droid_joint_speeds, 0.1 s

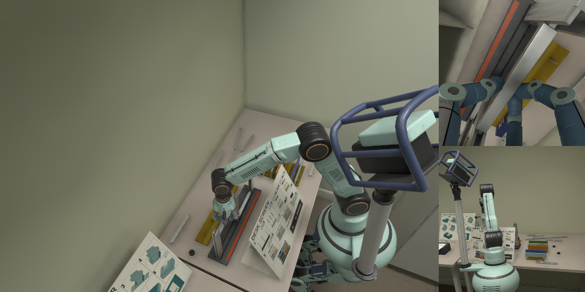R joints -19 17 97 -3 56 31, 451 158 196, 0 1 -100, 98 -18 0, 10, tips 0 -18 145, 6 8 142, -6 8 142. Torso joints 224. Base. Camera 229 728 1266, 24 -65 -72, -96 -27 -8

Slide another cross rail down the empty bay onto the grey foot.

[0.01, 0.29, 0.16, -0.02, -0.45, 0.02, 1.00, 0.000, 0.000, 0.000, 0.000, 0.000, 0.000, 0.000, 0.000, 0.000, 0.000, 0.000, 0.000, 0.00]
